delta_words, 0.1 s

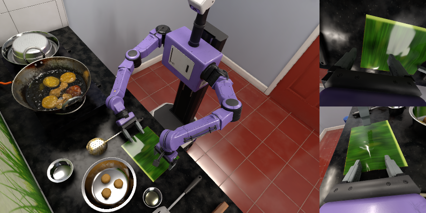R -8 1014 542, 59 54 -60, -71 0 -70, 68. L 133 979 400, 0 100 0, -70 0 71, 91. Camera 1033, 9 80 59, 99 -12 0

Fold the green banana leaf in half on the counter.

R left 1 down 3 near 1 tipaway 0 close 1 L left 1 down 1 near 2 tipaway 0
